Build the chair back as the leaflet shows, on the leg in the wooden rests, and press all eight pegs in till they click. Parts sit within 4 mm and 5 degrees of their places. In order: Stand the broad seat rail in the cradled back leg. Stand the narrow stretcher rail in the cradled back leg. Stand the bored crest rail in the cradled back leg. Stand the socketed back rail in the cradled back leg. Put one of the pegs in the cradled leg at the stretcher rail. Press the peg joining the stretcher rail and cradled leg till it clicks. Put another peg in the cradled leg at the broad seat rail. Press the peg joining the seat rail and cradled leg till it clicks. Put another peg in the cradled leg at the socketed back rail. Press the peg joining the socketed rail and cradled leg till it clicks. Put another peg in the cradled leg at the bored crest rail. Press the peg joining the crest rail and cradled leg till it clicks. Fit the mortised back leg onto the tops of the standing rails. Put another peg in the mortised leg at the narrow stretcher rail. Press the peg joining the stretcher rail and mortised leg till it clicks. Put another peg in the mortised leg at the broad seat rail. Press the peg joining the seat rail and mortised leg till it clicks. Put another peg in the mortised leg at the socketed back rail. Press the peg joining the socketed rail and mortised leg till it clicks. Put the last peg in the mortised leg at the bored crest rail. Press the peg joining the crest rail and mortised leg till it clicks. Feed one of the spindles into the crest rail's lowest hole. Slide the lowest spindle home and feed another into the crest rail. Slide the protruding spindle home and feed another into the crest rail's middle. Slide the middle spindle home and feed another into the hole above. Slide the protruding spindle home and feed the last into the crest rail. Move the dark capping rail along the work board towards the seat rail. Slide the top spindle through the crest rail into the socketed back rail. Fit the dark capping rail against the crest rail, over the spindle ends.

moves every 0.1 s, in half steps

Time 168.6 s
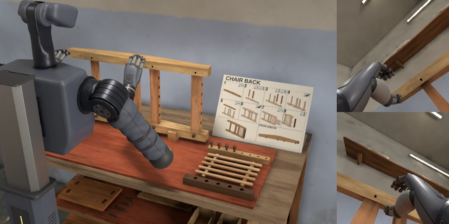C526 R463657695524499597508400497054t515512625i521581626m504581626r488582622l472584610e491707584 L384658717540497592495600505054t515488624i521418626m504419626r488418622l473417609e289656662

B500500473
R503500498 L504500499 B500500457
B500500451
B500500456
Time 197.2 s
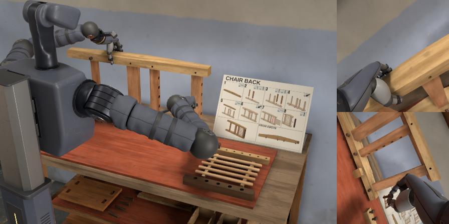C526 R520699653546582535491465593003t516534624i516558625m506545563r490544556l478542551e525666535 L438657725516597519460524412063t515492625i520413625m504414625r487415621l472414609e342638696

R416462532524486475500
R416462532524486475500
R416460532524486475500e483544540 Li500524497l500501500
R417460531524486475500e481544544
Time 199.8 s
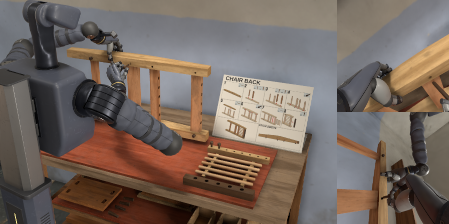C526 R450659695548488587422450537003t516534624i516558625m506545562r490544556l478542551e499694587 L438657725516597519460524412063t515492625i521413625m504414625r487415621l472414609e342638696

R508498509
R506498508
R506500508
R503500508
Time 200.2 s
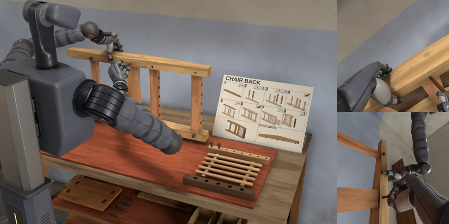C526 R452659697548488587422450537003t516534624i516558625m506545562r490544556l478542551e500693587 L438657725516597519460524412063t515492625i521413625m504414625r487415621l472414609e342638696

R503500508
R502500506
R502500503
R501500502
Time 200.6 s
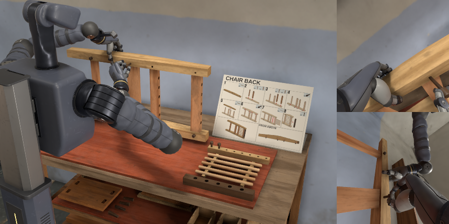C526 R452659699548488587422450537003t516534624i516558625m506545562r490544556l478542551e499693588 L438657725516597519460524412063t515492625i521413625m504414625r487415621l472414609e342638696

Lt501457490i500524497l501501500
hold
hold
R502500503t502514496i502487496
R503500508t502516495i502486495
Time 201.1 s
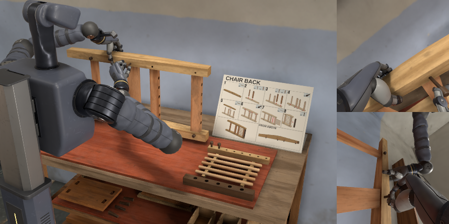C526 R453659699548488587422450537003t516534624i516559626m506545562r490544556l478542551e499693588 L438657725516597519460524412063t515492625i521413625m504414625r487415621l473414609e342638696

R505500511i502485495
R505500511i502484494
R505500511
R506500513
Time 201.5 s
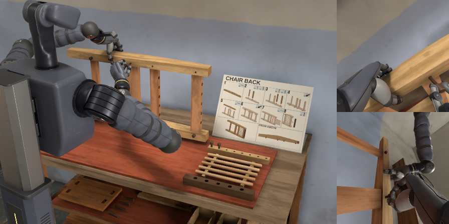C526 R453659701548488587422450536002t516535624i516559625m506545562r490544556l478542551e499693589 L438657725516597519460524412063t515492625i521413625m504414625r487415621l473414609e342638696

R509498513
R509498513
R506500508 Lt501459491m500511498r500507500l500502500
R504500507
Lt500460491i500523497
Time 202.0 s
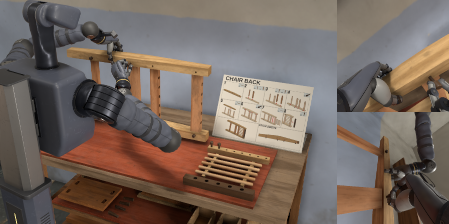C526 R454659703548488587422450536002t515535624i516558625m506545562r490544556l478542551e498693590 L438657725516597519460524411063t515492625i521413625m504414625r487415621l473414609e342638696

hold
Lt500461491l500503501
R501500502t502513495i502486495
R500500500t502510497i502490497
Rt500504499i500497499 Lt500462492i500523498r501506500l501502500
Rt500499500i500501500 Li500522498m501510498
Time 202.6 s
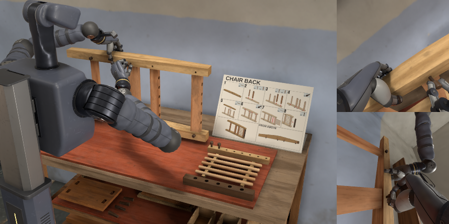C526 R454659703548488587422450536003t515534624i516559625m506545562r490544556l478542551e498693590 L438657725516597519460524412064t515492625i521413625m504414625r487415621l473414609e342638696

Rt500498500i500502500 Lt500463493i500521498
Rt500497500i499503500 Lt500464493
Rt500497500i499504500
hold
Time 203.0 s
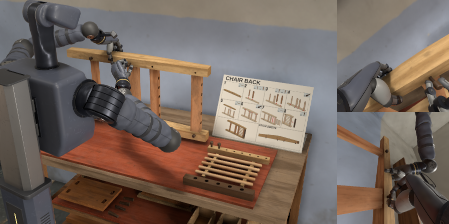C526 R454659703548488587422450537008t515531624i515562626m506545562r490544556l478542551e498693590 L438657725516597519460524412064t515493625i521413625m504414625r488415622l473414609e342638696

Ri500503500m500500502r500499502l500499501
Rm500498507r500498506l501498505
Rm500499505r500498504l500498504 Lm500509499l499503501
R499500496t500499500m500499507r500498506l501498506
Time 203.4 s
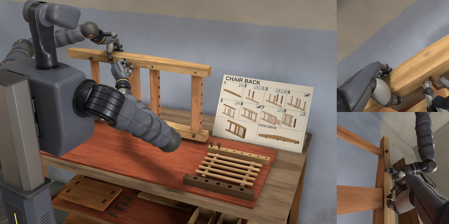C526 R454659703548488587422450537010t515530624i515565626m506544567r490542560l478540554e498693590 L438657725516597519460524412064t515493625i521413625m504414625r488415622l473414609e342638696

R493500486m500500505r500499505
R487502477t500504500i500495500m500500506r500499505l501499504 Ll500502500
R488502474
R490502478i500494500e506500491
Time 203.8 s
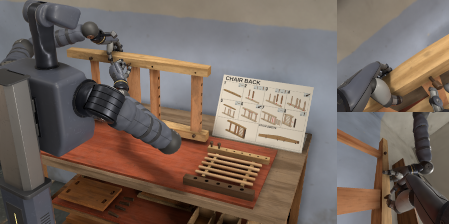C526 R452659699548488587422450537006t515532624i515562626m506544574r490540565l479539559e498694588 L438657725516597519460524412064t515493625i521413625m504414625r488415622l473414609e342638696

R494500487t500504500i501494500
Rt500504500i501494500
Ri501494500
Rt500504500i501494499
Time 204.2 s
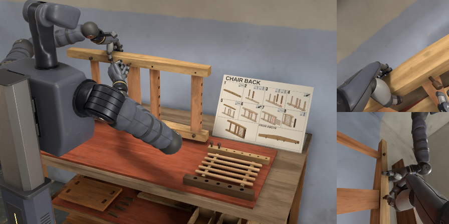C526 R451660698548488587422450537000t515536624i516555626m506544574r490540566l479539559e499693587 L438657725516597519460524412064t515493625i521413625m504414625r488415622l473414609e342638696

Rt500504500
R502500503t500504500
R503498508t500504500
R504498509t500501500i499500500
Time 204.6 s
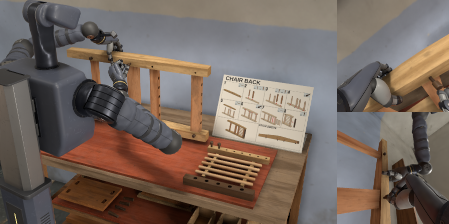C526 R452659698548488587422450537000t515539625i517552625m506544574r490540566l479539559e499693588 L438657725516597519460524412064t515493625i521413625m504414625r488415622l473414609e342638696

R504500509t500505498i500495498m500500499r500500499
R503500508i500495498m500500497r500500497l500501498
R504500509t501508497i502491497l501500497
R507500510t501512496i502489496m500500497r500500497
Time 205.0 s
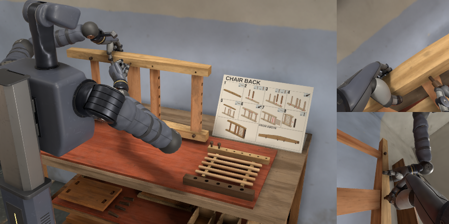C526 R452659700548488587422450536000t515540624i517551625m506544572r490540563l479539557e499693589 L438657725516597519460524412064t515492625i521413625m504414625r488415622l472414609e342638696

R508500512m500500497r500500497l501501498 Lr500506499l501503501
R510500515m500500497l500500498
R511500517m500500497r500500497l500500498 Lt500463493i500522498m501511499
R511500517m500500497l500500498
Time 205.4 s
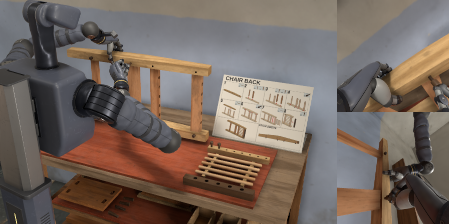C526 R452659701548487587421450536000t514540624i517550625m506544568r490540560l479539555e498693589 L438657726516597519460524411064t515492625i521412625m504413625r487414621l473413609e342638696

R512500518m500500497r500501497l500501498 Lt500463492i500524498m501512498l500503501
R511500517m500500497l500501498
R511500517m500500497r500501498l500501498
R510500515r500501498
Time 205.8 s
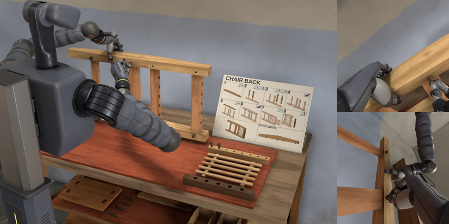C526 R454659704548488587422450536000t514541624i517551625m506544565r490541558l479540552e498693590 L438657726516597519460524411064t515492625i521412625m504413625r487414621l473413609e342638696

R510500515m500501498l500501499
Rr499501499l500501499
Rr499501499 Lt500465493i500524498m500512498l500502501
Rr499502499
